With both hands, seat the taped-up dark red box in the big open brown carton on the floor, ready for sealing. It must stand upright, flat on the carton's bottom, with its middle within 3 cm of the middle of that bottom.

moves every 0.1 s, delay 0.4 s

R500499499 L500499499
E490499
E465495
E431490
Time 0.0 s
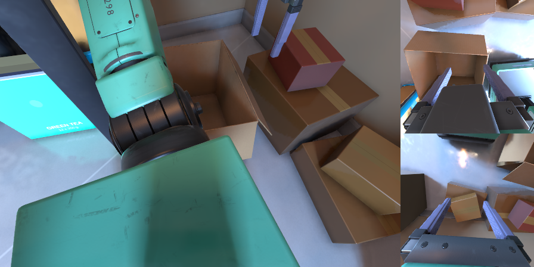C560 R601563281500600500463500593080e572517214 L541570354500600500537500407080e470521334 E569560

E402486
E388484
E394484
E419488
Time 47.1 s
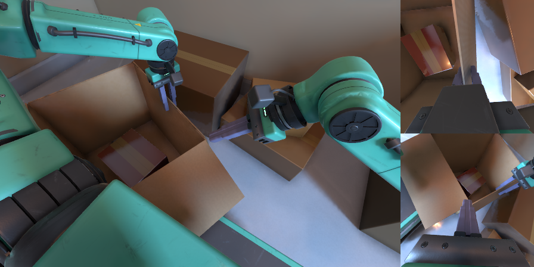C555 R508584306432571515496476597000e597565246 L478607352500600501579499562017e424526304 E532554

R498500500 L472498512499496502500
R495500502 L470498513500496502500
R491501503 L469498514500496502500e497502498
R487504503 L469498514500496502500e499500499
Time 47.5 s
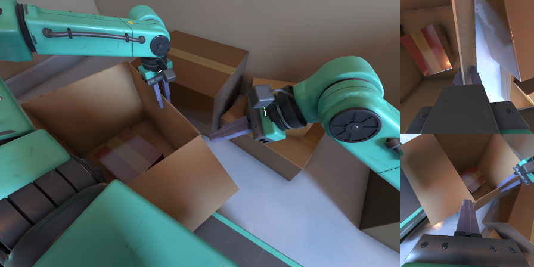C555 R508584306432571515496476597000e597565246 L472607355501600501576499565017e421528303 E532554

R483507504 L469498514500496502500
R480510506 L469498514500496502500
R478514507 L470498513500496503500
R478516507 L472498512500497503500
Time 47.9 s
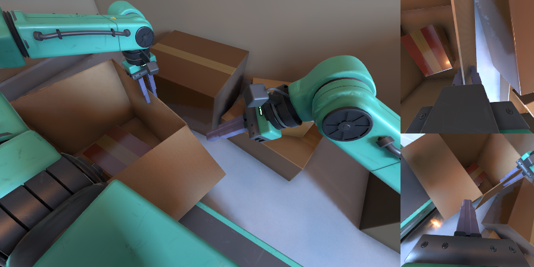C555 R506585307432571515496476597000e596565247 L460607362501600500572499569017e418532301 E532554

R479516506 L476498510500497503500
R482516505 L480498508500497503500
R486514504 L484498506
R489511503 L488497504500499503500
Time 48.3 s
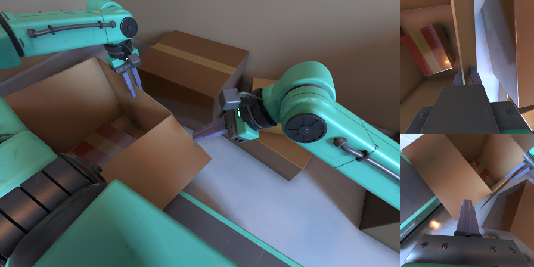C555 R498589310432572514495476597000e591567252 L447607368502600500568499574017e417534301 E532554

R493506502 L493497502
hold
L498497499
hold
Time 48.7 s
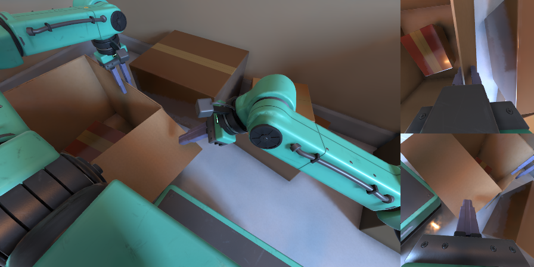C555 R490596312432572514495476597000e586570256 L439607372502600500564499576017e417535301 E532554

hold
R497509504 L496497501
R494519507 L494497503
R494522498
R496521487e503508494 L498497499
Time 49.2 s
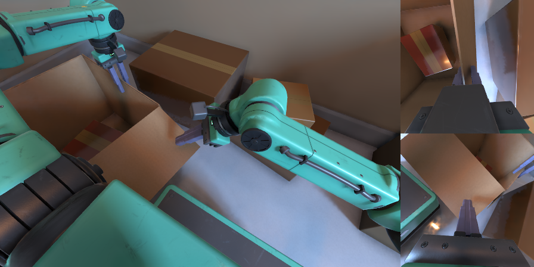C555 R488598313432571515496476597000e585571257 L437607373501600500563499577017e417535302 E532554

R495520491
R493520500 L499497498
R495520503 L504498495
R497519501 L509498491
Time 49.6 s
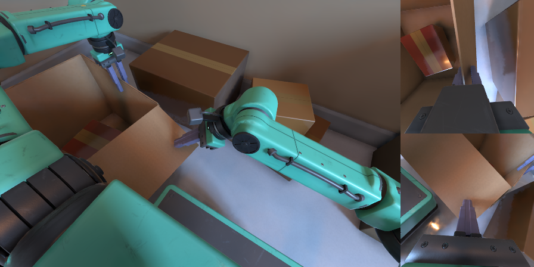C555 R486605314432572514495476597000e583574257 L436607374501600500563499578017e417536302 E532554

R498518499 L512498488
R498517500 L512498487499501502500
R502520502 L513498487e500493497
R506521504 L512498487499500501500e501492498
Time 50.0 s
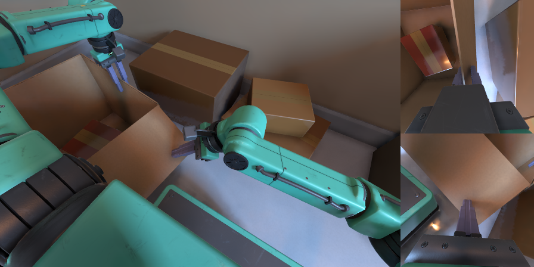C555 R484614312432571515496476597000e582577256 L436607374501600500563499577017e417536302 E532554

R504515503 L510498489
R501508501 L507498491499499501500
R505499495 L504498494
R511493490
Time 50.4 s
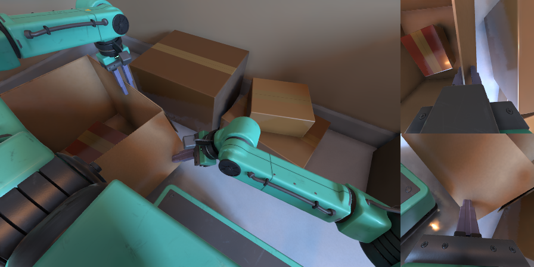C555 R483622313432571515495476597000e580581255 L441607370500600501566499575017e416534300 E532554

R509494492
hold
hold
hold
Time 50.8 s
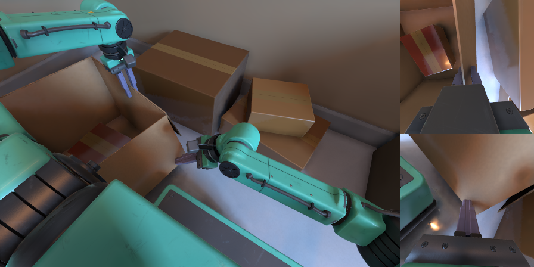C555 R485627313432571515496476597000e581582253 L445607367500600501567499574017e416533299 E532554

L500499499500500500500
hold
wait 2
R507495498500500500540 L500499499500500500540
R514490496500500500540 L500499499500500500540
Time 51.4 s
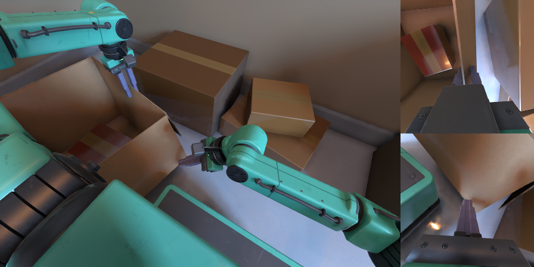C555 R487626311432571515496476597000e583582252 L445607367500600501567499574017e416533299 E532554

R523486493500500500540 L500499499500500500540
R529483492500500500540 L500497499500500500540
R533480491500500500526 L500490498499499501540
R534476490 L501481498498498501538
R532470492 L501472498
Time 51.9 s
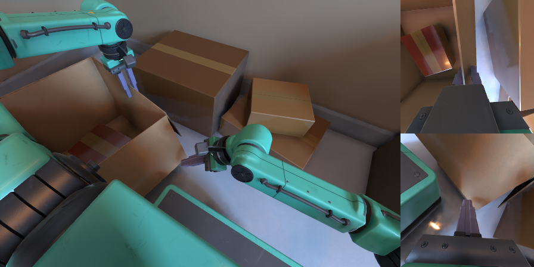C555 R490624310432572515496476597004e586581250 L445607367500600502567499574017e415533299 E532554

R529466495 L501465499500500500500
R527464496 L504458500
R526464495 L508455500
R524467496e510482491 L514460499
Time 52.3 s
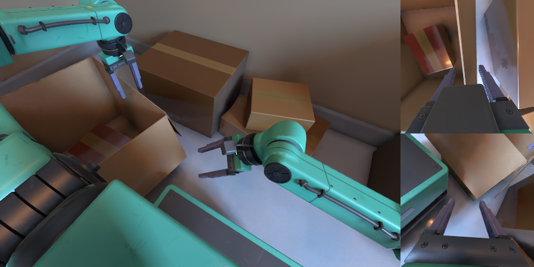C555 R504616307432571516496475597060e595576242 L445603367499600500566500575060e416532299 E532554

R520472497e508484493 L518467500
R515479498 L517476500
R510486498 L513483500
R505492498 L507490500
